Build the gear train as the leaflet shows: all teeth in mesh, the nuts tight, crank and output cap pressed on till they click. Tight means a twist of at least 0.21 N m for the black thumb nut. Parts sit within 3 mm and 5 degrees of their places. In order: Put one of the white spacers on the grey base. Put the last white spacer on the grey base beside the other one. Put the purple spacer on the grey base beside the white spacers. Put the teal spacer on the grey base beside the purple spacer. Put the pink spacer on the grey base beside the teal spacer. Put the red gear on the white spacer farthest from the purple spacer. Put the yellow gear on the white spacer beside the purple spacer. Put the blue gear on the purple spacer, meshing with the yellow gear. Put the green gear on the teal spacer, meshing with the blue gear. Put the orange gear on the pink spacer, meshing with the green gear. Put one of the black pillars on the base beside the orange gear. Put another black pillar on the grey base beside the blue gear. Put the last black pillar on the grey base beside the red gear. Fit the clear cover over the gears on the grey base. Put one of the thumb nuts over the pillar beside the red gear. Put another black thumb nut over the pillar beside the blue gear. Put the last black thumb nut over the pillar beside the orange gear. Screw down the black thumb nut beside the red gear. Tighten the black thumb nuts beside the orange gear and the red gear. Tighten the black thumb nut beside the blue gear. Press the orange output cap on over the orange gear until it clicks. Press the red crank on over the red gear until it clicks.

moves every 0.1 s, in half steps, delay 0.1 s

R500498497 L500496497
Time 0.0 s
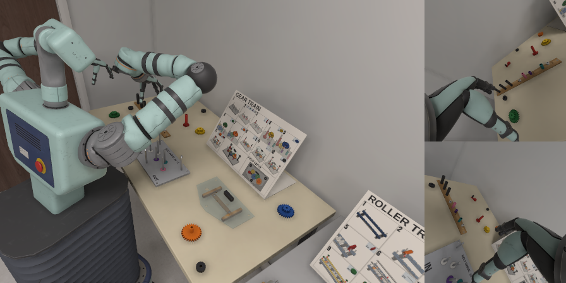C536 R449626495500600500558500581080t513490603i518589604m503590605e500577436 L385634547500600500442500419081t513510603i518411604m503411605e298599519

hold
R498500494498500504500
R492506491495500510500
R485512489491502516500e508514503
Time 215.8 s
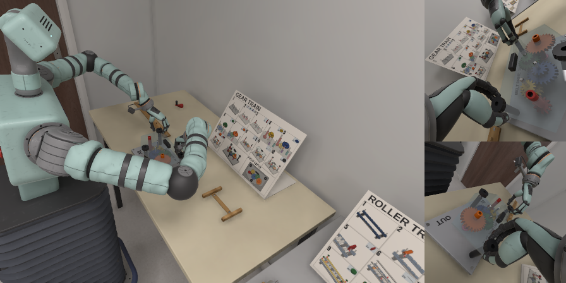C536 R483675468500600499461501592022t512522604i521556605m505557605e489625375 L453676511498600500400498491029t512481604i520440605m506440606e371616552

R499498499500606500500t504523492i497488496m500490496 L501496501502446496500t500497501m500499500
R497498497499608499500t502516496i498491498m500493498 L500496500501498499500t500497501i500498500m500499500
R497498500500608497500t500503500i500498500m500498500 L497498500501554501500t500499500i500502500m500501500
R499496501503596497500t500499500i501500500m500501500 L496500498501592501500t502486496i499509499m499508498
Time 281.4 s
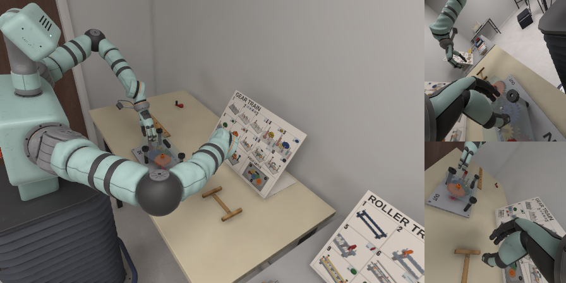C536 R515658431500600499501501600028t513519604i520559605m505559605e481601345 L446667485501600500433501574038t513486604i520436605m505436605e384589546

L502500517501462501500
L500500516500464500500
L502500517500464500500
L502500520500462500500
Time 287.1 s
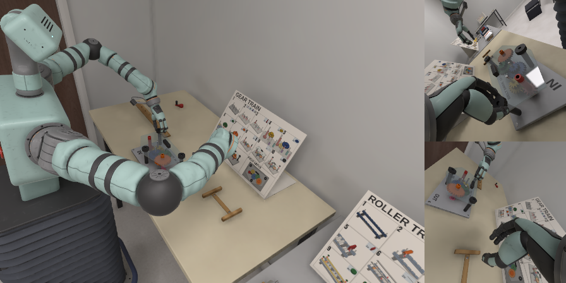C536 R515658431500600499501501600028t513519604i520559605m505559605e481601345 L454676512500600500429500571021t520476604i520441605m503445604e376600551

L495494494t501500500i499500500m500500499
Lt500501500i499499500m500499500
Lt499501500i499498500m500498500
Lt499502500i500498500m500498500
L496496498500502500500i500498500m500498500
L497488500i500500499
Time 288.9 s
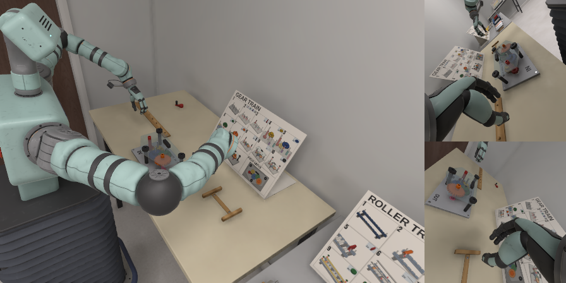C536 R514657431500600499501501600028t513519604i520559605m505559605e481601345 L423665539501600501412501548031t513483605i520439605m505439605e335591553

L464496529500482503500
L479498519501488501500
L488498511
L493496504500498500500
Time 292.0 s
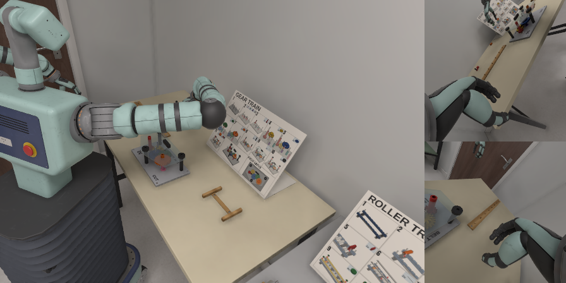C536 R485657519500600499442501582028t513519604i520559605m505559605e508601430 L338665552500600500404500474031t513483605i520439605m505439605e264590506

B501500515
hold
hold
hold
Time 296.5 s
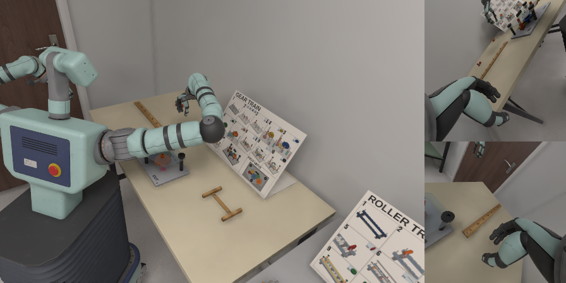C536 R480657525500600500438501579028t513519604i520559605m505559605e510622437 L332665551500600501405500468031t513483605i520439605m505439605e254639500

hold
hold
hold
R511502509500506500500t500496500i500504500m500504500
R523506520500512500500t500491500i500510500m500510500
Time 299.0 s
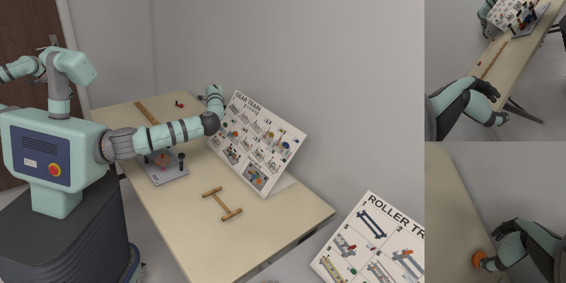C536 R526681558500600500559500581047t513510604i520569605m505569605e508633464 L332665551500600500405500468031t513483605i520439605m505439605e254639500

R508522491499522499500
R506528489499510499500 L497498497
R505524493500504500500
R501514499
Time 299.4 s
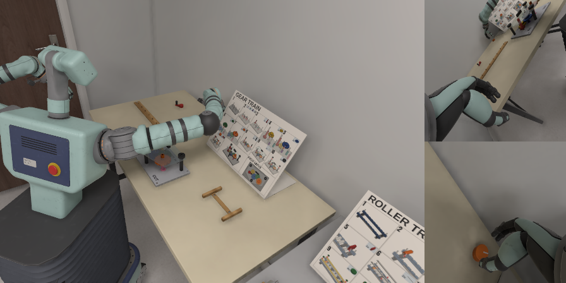C536 R527687556500600500570500572047t513510604i520569605m505569605e508634464 L332665551500600500405500468031t513483605i520439605m505439605e254639500

R499506499
hold
hold
hold
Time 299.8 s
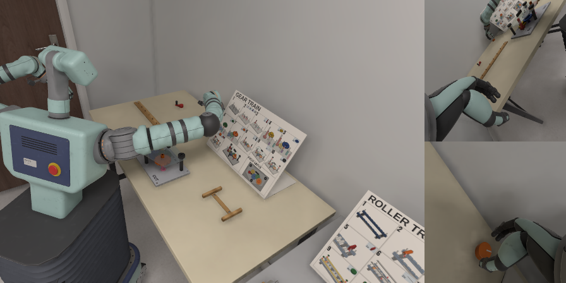C536 R528689556500600500570500572047t513510604i520569605m505569605e508635465 L332665551500600500405500468031t513483605i520439605m505439605e254638500

R500506497
R501516499t500503500i500497500m500497500
R501522499t500509500i500492500m500491500
R500524497t500512500i500488500m500488500
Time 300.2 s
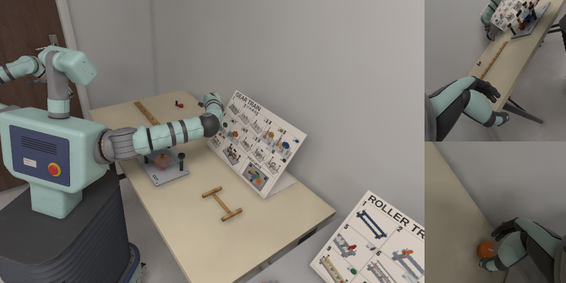C536 R528692556500600500570500572044t513511604i520568605m505568605e508636465 L332665551500600500405500468031t513483605i520439605m505439605e254639500

R500520497t500508500i500491500m500491500
R499512499t501506499i500497500m500497499
R499506499t501514496i499495498m500495497
Rt502523493i498491497m500491496
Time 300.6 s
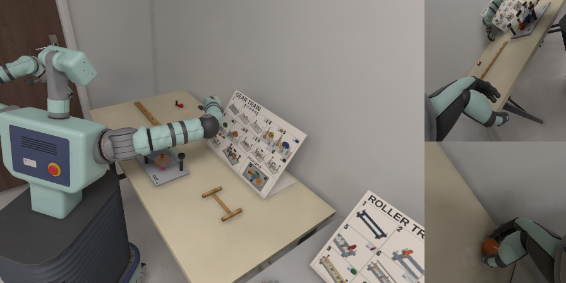C536 R528696556500600500570500572028t513519604i520560605m505560605e508638465 L332665551500600500405500468031t513483605i520439605m505439605e254638500

Ri499490497m500490496
Rt502522493i499489498m500489497
hold
Re500516500
Ri498489497e501536499
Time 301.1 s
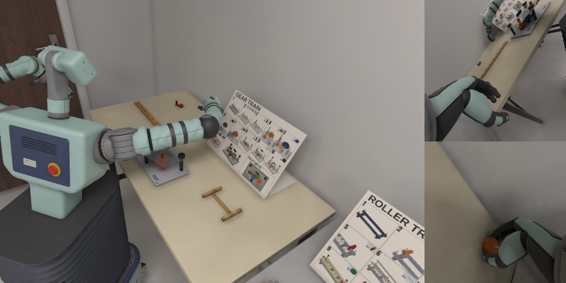C536 R528696556500600500570500572026t512520604i520559605m505560605e508639465 L332665551500600500405500468031t513483605i520439605m505439605e254638500

Re501548499
Re500550500
Re497550503
R499500499e493552504
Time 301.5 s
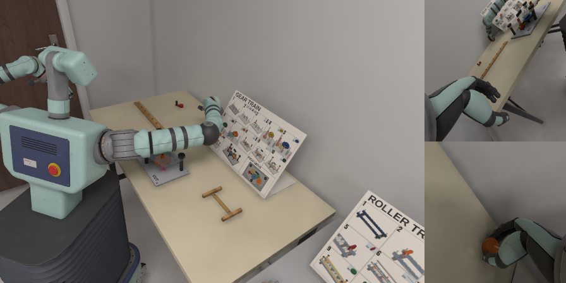C536 R528696556500600500570500572026t512520604i520559605m505559605e508649464 L332665551500600500405500468031t513483605i520439605m505439605e254639500

Re491556505
Re488558508
Re487550509
hold
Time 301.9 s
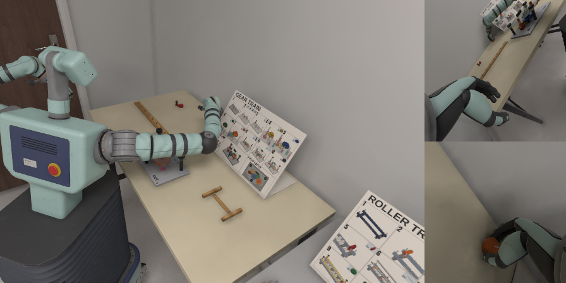C536 R528696556500600500570500572026t512520604i520560605m505560605e507657464 L332665551500600500405500468031t513483605i520439605m505439605e254639500

R500500497
hold
hold
R500484497
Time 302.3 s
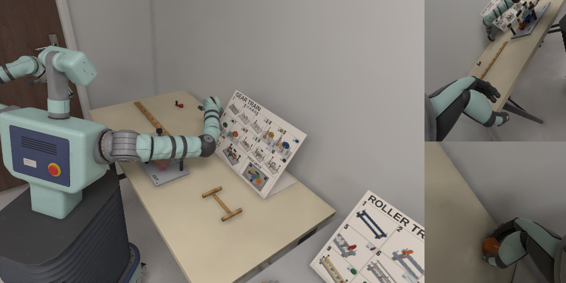C536 R528696556500600500570500572026t512521604i520560605m505560605e506660465 L332665551500600500405500468031t513483605i520439605m505439605e254639500

R498464494
R490440482
R478424466
R463422450
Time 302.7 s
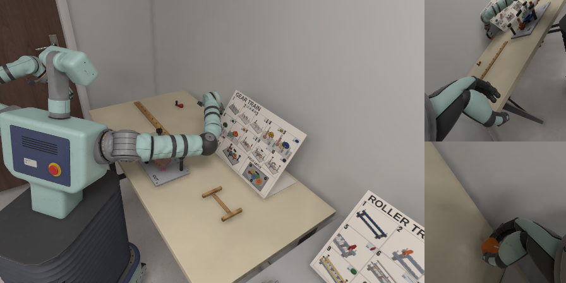C536 R526685553500600500570500572026t512520604i520560605m505560605e508655462 L332665551500600500405500468031t513483605i520439605m505439605e254639500

R453426438
R452428433
R452430433
R452430433t504522493
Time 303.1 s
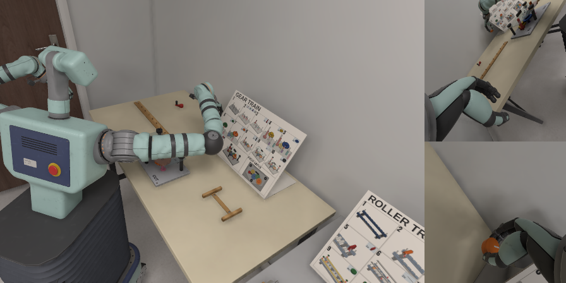C536 R515669539501600501570499572026t512520604i520559605m505560605e512644450 L332665551500600500405500468031t513483605i520439605m505439605e254639500

R453432435
R461442447
R471458459
R482472473
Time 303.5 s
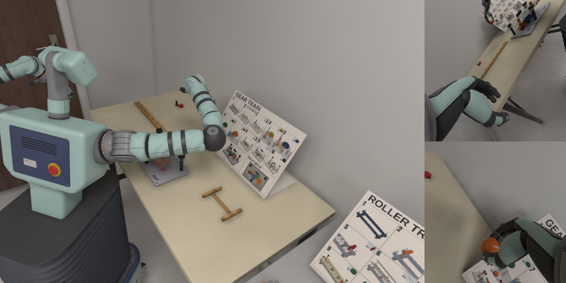C536 R507658527501600500570499572026t514520604i520560605m505559605e512633440 L332665551500600500405500468031t513483605i520439605m505439605e254639500

R492484485
R496490493
Rt501522493
R499496496
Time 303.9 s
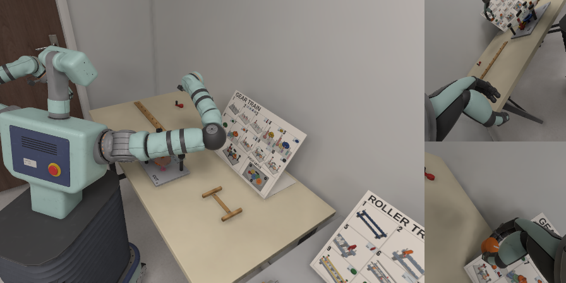C536 R505656525500600500570500572026t514520604i520560605m505559605e512631439 L332665551500600500405500468031t513483605i520439605m505439605e254639500

hold
hold
hold
B500500498
B501500489
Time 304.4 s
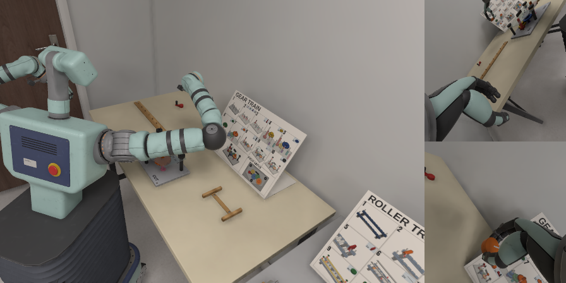C536 R505656525500600500570500572026t514520604i520560605m505559605e512631439 L332665551500600500405500468031t513483605i520439605m505439605e254639500

B502499477
B503498465
B505498454
B506498444
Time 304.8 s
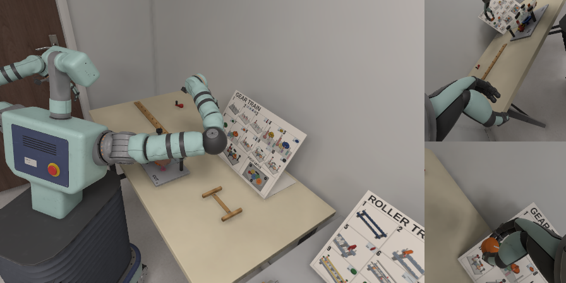C536 R514655514500600500576500565026t514520604i520560605m505559605e514631425 L343665555500600500403500477031t513483605i520439605m505439605e264639514

Rt500522493 B506498437
B506497431
B506497427
B506497426
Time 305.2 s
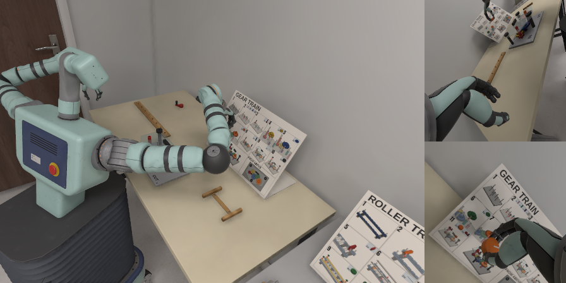C536 R531655486500600500587500549026t512520604i520559605m505559605e512631398 L372665560500600500400500497031t513483605i520439605m505439605e287639537

B507497426
B507497428
B506497433
B505498440
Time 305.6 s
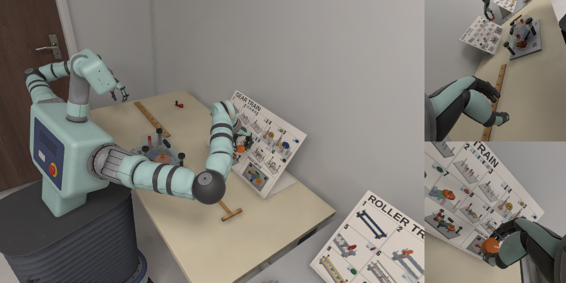C536 R542656455500600500595500531026t512520604i520559605m505559605e507631376 L401665560500600500401500517031t513483605i520439605m505439605e309639551

B505498448
B504498458
B503499469
B502500481
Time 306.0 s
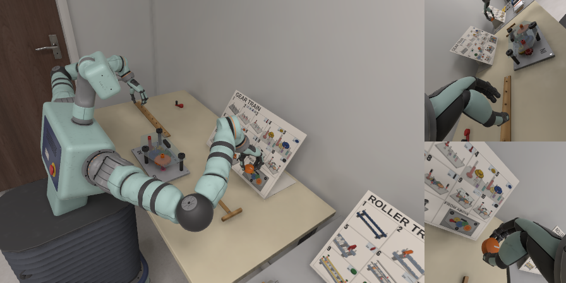C536 R546656427500600500599500513026t512520604i520559605m505559605e497631354 L426665554500600500406500534031t513483605i520439605m505439605e335639563

hold
hold
hold
hold
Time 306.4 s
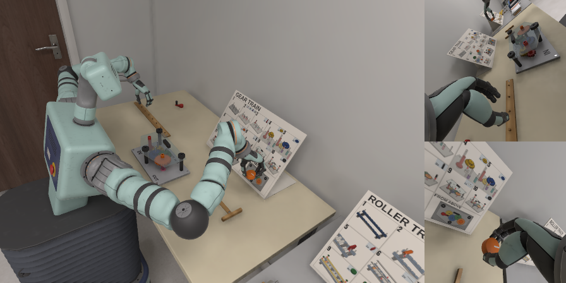C536 R546656423500600500599500511026t512520604i520559605m505559605e497631353 L428665554500600500407500536031t513483605i520439605m505439605e337639564

Rt503522493
hold
hold
R499494499 L499498501m500499500
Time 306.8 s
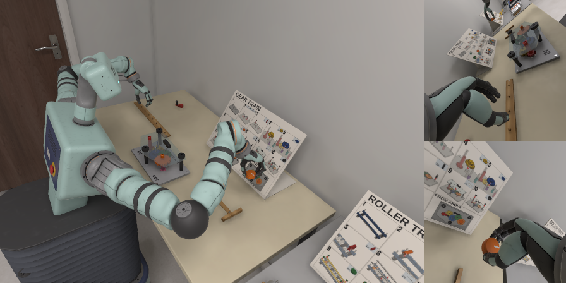C536 R546656424500600500599500511026t512520604i520559605m505559605e497631353 L428665554500600500407500536031t513483605i520439605m505439605e337639564

R499482499 L505500509500498500500t500504500i500496501m500496500
R496468501 L514502522500494500500
R487464509500494500500 L530508540500490500500
R478466517500484500500 L543512558500486500500i500499500e535474512
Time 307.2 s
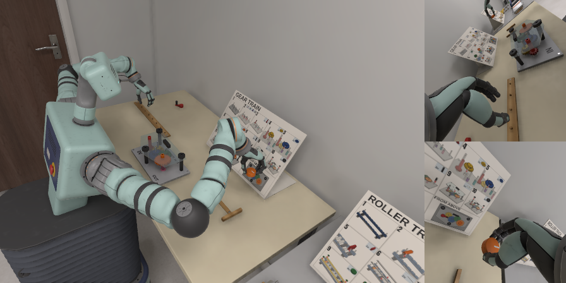C536 R546651424500600500599500512026t512520604i520559605m505559605e498630354 L431666558500600500406500533037t513486605i520436606m505436605e339633564

R473480524500474500500 L549512574500482497500m500499500e551526524
R469496528500468500500 L555514577500480497500
R466506530500466500500 L559518576501480499500
R463508533501464501500 L558516572501480499500
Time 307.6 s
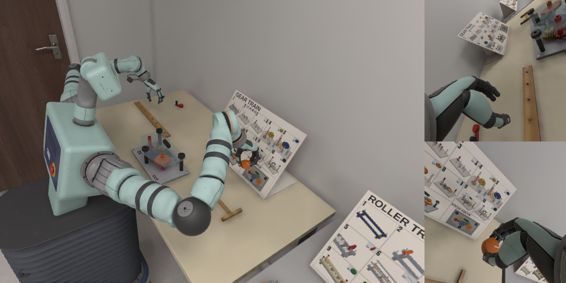C536 R540649430500600499595500532026t512520604i520559605m505559605e498631355 L443670574500600499402500520039t513487605i520435606m505435605e352642570

R460510533501464501500 L546512558501474499500
R461510532500464500500 L534508545504468499500
R460508533501464501500 L529504536503466497500
R460510533501464501500 L528504534501464499500
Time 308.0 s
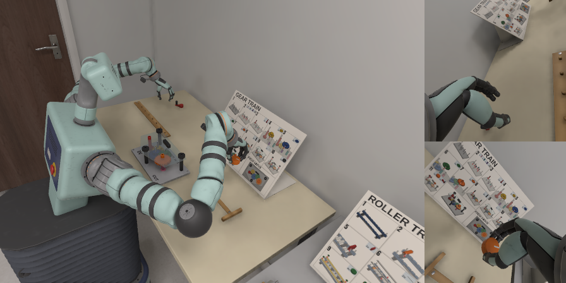C536 R532651437501600499584500554026t512520604i520559605m505559605e499633355 L452673586499600499400499502039t513487605i520435606m505435605e359646571

R460510533501464501500 L528506534501464499500
R458510531501464501500e516534518 L526508533501466499500
R456510531500464500500e518536524 L526506533501466499500
R454510530500464500500 L528504534501464499500
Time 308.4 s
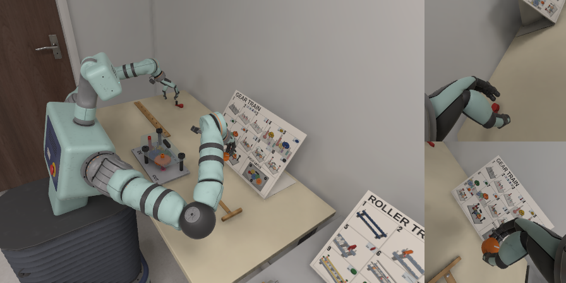C536 R522654445500600500563500578026t512520604i520559605m505559605e503640360 L459675595500600499404500473039t513487605i520435606m505435605e367647572

R453510528501464501500t504522493m499489496 L528506534501464499500
R452508527501464501500 L528506534501464499500
R449508524500464500500 L526506533501464499500
R446508524500464500500 L525506531501466499500
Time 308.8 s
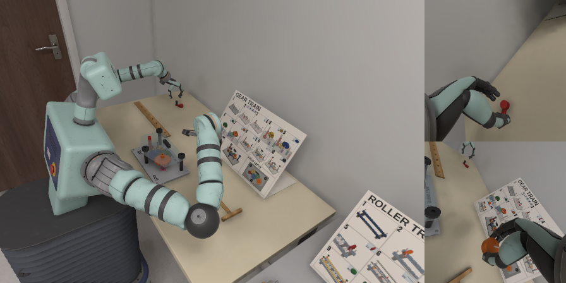C536 R512657452500600500539500592026t513520604i520560605m504559605e505645364 L465678603500600499415499448039t513487605i520435606m505435605e376648572

R446510524501464501500 L521504527501466499500
R443510523501464501500e515532535 L517506522503468500500
R441508520501464501500e513532536 L515516516503480500500
R438508517500464500500e512526538 L511524512500492500500
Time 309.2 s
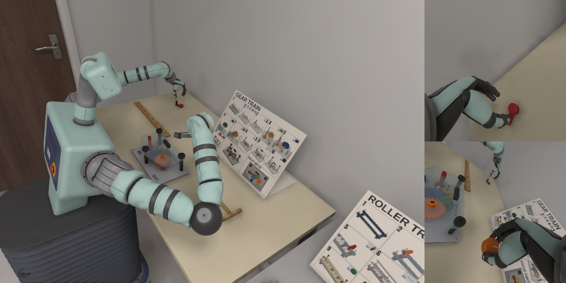C536 R501659456500600500515500599026t514520604i520560605m504559605e508649369 L469679609500600500428500431039t513487605i520435606m505435605e382649572

R435508517500464500500t501522493m500491497 L504518504
R435510517500464503500 L500512500
R438510517500464503500 L499504499501500499500
R438510517500464500500
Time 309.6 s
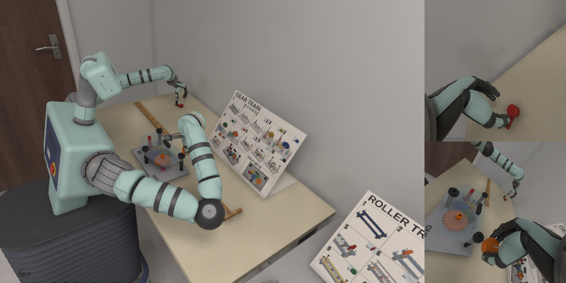C536 R485663461500600500484500599026t514520604i520560605m504559605e510655379 L470684611500600500431500428039t513487605i520435606m505435605e384651571

R435508517500464500500
R437508516501464501500e507526556
R441508515501466501500e504528555 L499498499
R447510515500468500500t500522493i499489497e502524554
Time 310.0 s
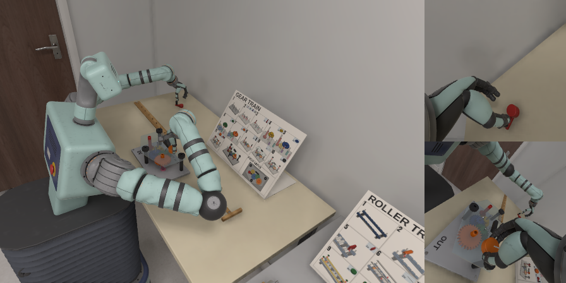C536 R471665465500600500457500590026t513520604i520560605m504559605e512659391 L470684611500600500431500428039t513487605i520435606m505435605e384652571

R460514512500476500500
R474516504501488501500
R486516499501496501500
R496512498
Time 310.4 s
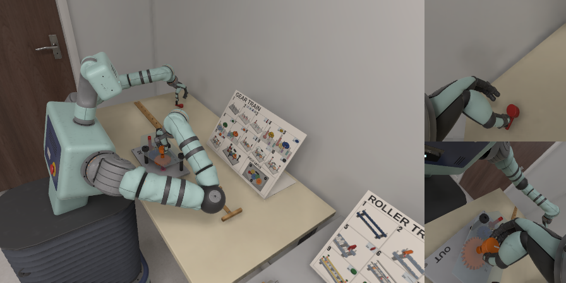C536 R464669467500600500444500583026t512520604i520559605m504559605e512663397 L470684611500600500431500428039t513487605i520435606m505435605e384652571

R499506499 L499496496
hold
R499498499
hold
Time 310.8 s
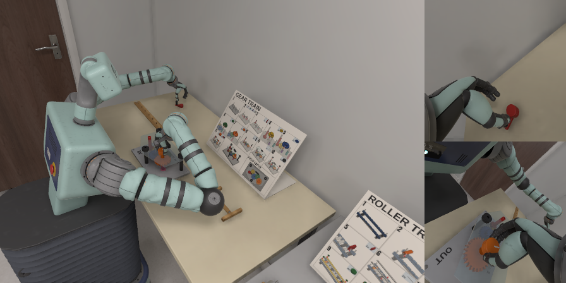C536 R463671467500600500444500583026t511521604i520559605m504559605e511664397 L470684611500600500431500428039t513487605i520435606m505435605e384652571

hold
hold
hold
R500496494 L500494497
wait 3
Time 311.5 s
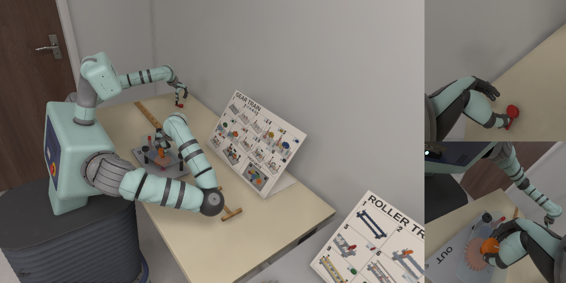C536 R464671467500600500444500583026t511521604i520559605m504559605e511664396 L471684611500600500431500428039t513487605i520435606m505435605e384651571

R500502497499500499500 L499508496
R500506497 L499522496t500497500i500504500m500503500
R500508497 L497536497t500491500i500509500m500509500
R499510496 L497542497t500488500i500513500m500512500
